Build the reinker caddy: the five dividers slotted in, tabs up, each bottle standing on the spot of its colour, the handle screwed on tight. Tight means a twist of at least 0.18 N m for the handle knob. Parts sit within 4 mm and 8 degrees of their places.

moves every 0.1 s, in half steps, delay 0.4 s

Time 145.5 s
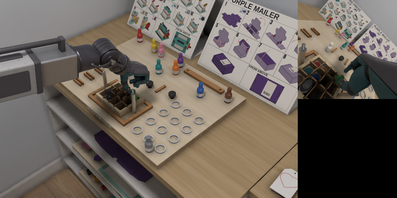C542 R479690477501600497571501570004t521529622i521567623m505529574r491531582l482533572e441637441

R523510400499518502500
R523516400502518501500
R523516400500518500500
R523516400500518500500
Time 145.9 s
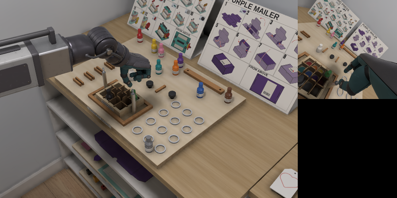C542 R481677465501600499579500562004t521529622i521567623m505529574r491531582l482533572e440626432

R522520402500518500500
R518536413500518500500
R516552429500518500500
R511552459498512499500
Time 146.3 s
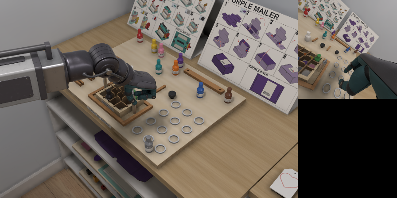C542 R486680444500600500586501551004t521529622i521567623m505529574r491531582l482533572e441628417

R506542483498508499500
R502524494
hold
R500502500
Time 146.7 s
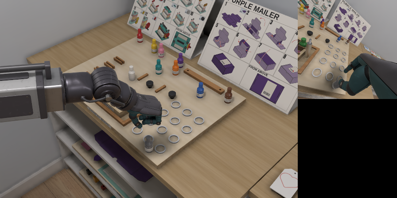C542 R489687426499600501592500539004t521529622i521567623m505529574r491531582l482533572e442634404

hold
hold
hold
R502500501
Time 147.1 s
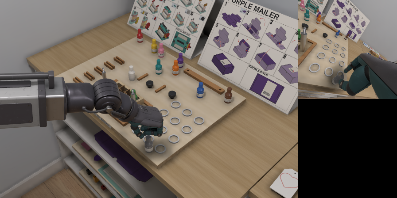C542 R490693423500600500593500536004t521529622i521567623m505529574r491531582l482533572e442638403

hold
hold
R504518500
R506534500
R506526500
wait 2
R500500500
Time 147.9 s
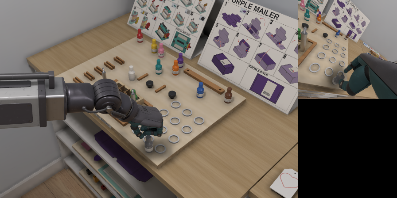C542 R490694423500600500593500536004t521529622i521567623m505529574r491531582l482533572e442639403

Rt500507500i500496499
Ri500494499
hold
Ri500496500
Rt499502500
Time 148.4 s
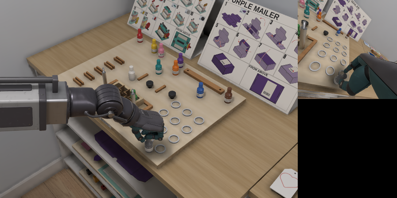C542 R491697424500600500593500536004t521529622i521567623m505529574r491531582l482533572e443642403

Rt499503499i500496499
Rt498505499i500494499
Rt499506498
Rt501507498i500496499
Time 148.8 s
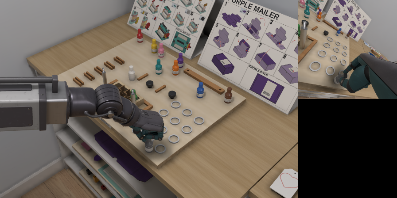C542 R491697424500600500593500536000t521534623i521562623m505529574r491531582l482533572e443642403

Rt502507498i499494499
hold
hold
R492478514500504500500
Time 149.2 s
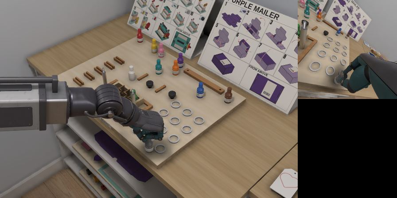C542 R491697424500600500593500536000t519535623i522560622m505529574r491531582l482533572e443642403

R481456533500508500500
R465458564500510500500
R452472587499512502500
R443482598499514502500
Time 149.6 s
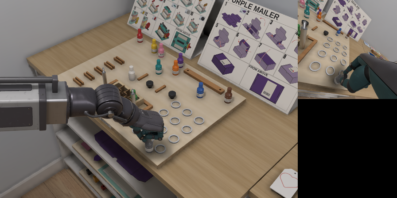C542 R491697424500600500593500536000t520535623i521560622m505529574r491531582l482533572e443642403

R443482598500516500500
R443484598500514500500
R444484596501514503500
R444484596501514503500
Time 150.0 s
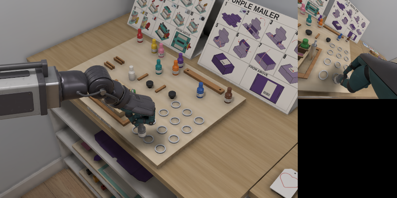C542 R484690435500600500596501529000t521535623i521560622m505529574r491531582l482533572e436636414

R448484592501514503500
R460490572501510503500
R473496550501506503500
R487500523
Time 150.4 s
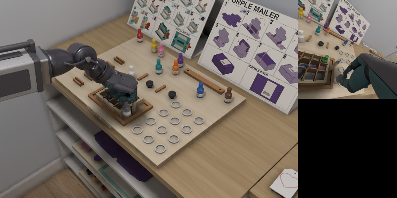C542 R471686456499600499598501519000t521535623i521560622m505529574r491531582l482533572e425633433

hold
R503500499500500500500
hold
hold
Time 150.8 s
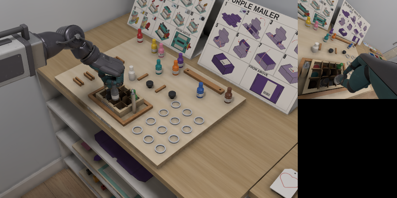C542 R462684472499600499599502511000t521535623i521560622m505529574r491531582l482533572e418631448

hold
hold
hold
R503500497
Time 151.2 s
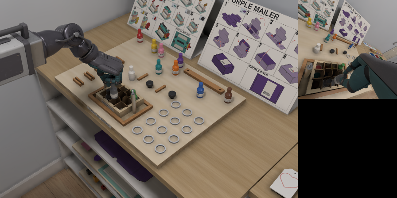C542 R461684473499600499599502510000t521535623i521560622m505529574r491531582l482533572e417631449

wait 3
R503502499
R503508497499500502500
R503520497
R501532498
R501538498
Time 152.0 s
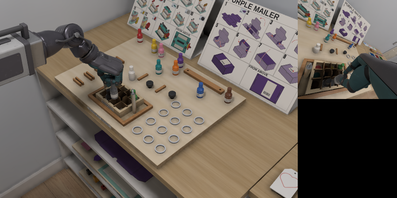C542 R461684473498600499599502511000t521535623i521560622m505529574r491531582l482533572e418631448

R503536499
R503536499
R502530501
R501518498
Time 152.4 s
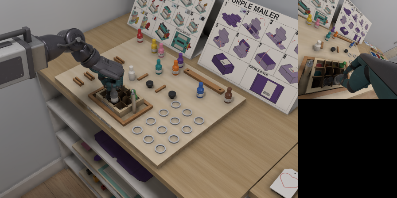C542 R461689472498600499599502511000t521535623i521560622m505529574r491531582l482533572e418634448

hold
R503500499
hold
Rt502492500i500504501
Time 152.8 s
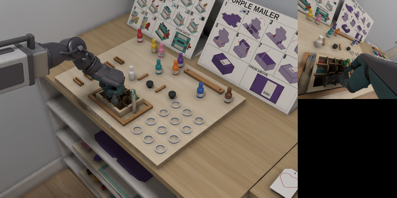C542 R461696472498600499599502510000t521535623i521560622m505529574r491531582l482533572e418640449

Rt504490500
Rt505489500i499504501
Rt501495500i500504501
Rt497502500i500504501
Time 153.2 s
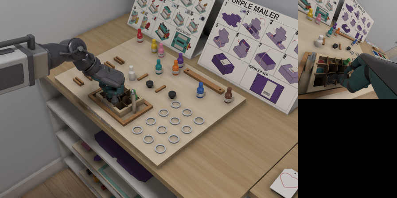C542 R461696472498600499599502510000t521534623i521560622m505529574r491531582l482533572e418641448

Rt496504500
Rt497504500i500501500
hold
Ri500499500
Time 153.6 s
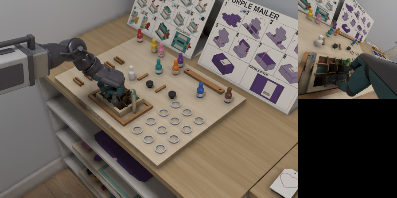C542 R461696472498600499599502510008t524524623i521565623m505529574r491531582l482533572e418641448

Ri500498500
hold
Ri500499500
Ri500501500
R502496501
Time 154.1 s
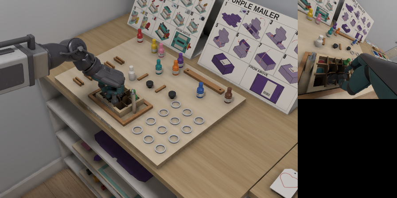C542 R461696472498600499599502510004t521529623i521567623m505529574r491531582l482533572e418641449

R505474508
R510454523500502500500
R522466555500504500500
R533490587501506498500
R538506602501506498500
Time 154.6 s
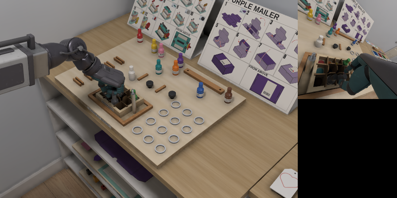C542 R461695473498600499599502510004t521529623i521566623m505529574r491531582l482533572e418640449

R539508607501506498500
R537506604503506499500
R537506600503506499500
R528508577503504499500
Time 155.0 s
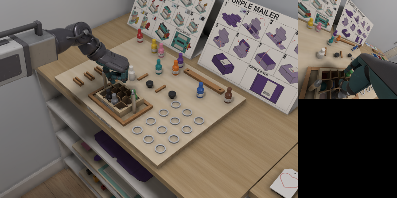C542 R466690486499600499600502507004t521529623i521566623m505529574r491531582l482533572e422636459

R521510551501504498500
R510506523
hold
R501500498
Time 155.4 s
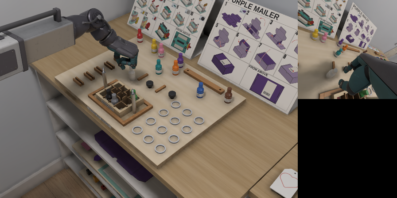C542 R473691508499600499600501503004t521529623i521566623m505529574r491531582l482533572e431638481

hold
hold
R500510500
R497520501
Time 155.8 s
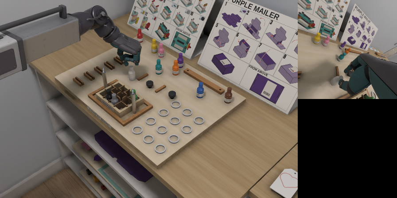C542 R475692513500600499600500502004t521529623i521566623m505529574r491531582l482533572e433639489

R498522499
R499518497
R501512498
hold
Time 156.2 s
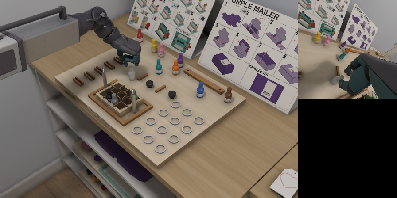C542 R475694513500600500600500502004t521529623i521566623m505529574r491531582l482533572e433640489

R503500499
hold
Rt500507500i500496500
Ri500494499
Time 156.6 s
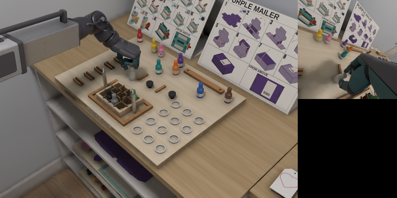C542 R474697513500600500600500502004t521529623i521566623m505529574r491531582l482533572e432643489

Ri500494499
hold
Rt500503499i501495499
Rt499504498i501494499
Rt499503498
Ri500494499
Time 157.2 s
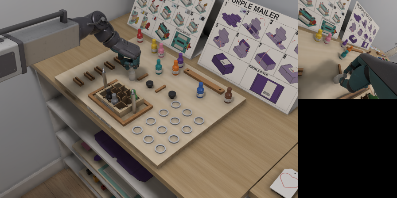C542 R474697513500600500600500502000t521534623i521562623m505529574r491531582l482533572e432643489

Rt501505498i499494499
Rt503508498i498495499
hold
hold
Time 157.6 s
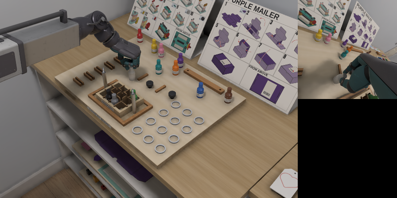C542 R474697513500600500600500502000t520533623i522560622m505529574r491531582l482533572e432643489

R501470492
R499442480
R493434450
R489444421
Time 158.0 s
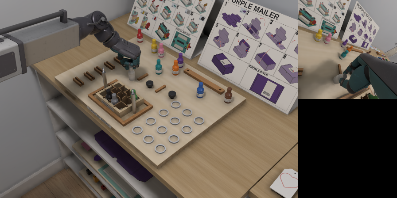C542 R474697513500600500600500502000t521533623i521559622m505529574r491531582l482533572e432643489

R486460403499500502500
R483470393
R482478390499500502500
R484482391
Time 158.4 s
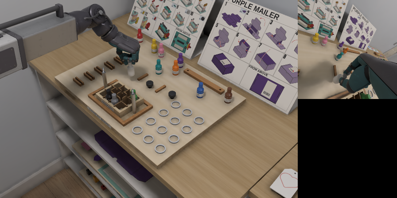C542 R474688508500600500600500502000t522533623i520559622m505529574r491531582l482533572e431635484

R485488394499500502500
R486498403
R491518433
R498532467497500501500
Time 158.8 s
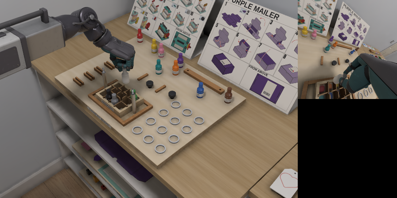C542 R470681487499600500600501502000t522533623i520559622m505529574r491531582l482533572e426629464

R502526490
hold
hold
hold
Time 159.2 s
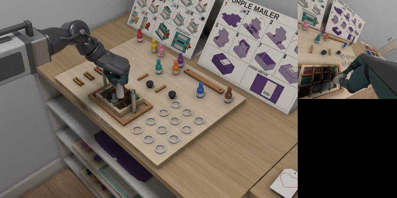C542 R467681467499600500600501502000t522533623i520559622m505529574r491531582l482533572e422629446

R503504499501500503500
R503508499502500505500
R503520499
R503532499
R502538501
